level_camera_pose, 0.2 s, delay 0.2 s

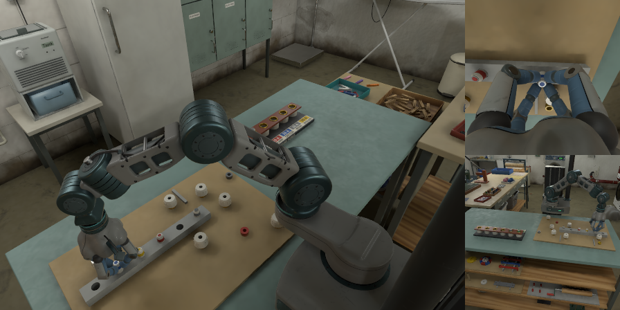R -331 701 431, 0 100 0, -100 0 -1, 15, tips 0 -18 155, 17 0 154, 0 16 154, -17 0 155. Base. Camera 771, -3 64 77, 100 4 0
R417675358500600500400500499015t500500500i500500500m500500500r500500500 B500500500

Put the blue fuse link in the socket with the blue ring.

R422658365500600500400500499000t500506497i489500495m500490495r511500495
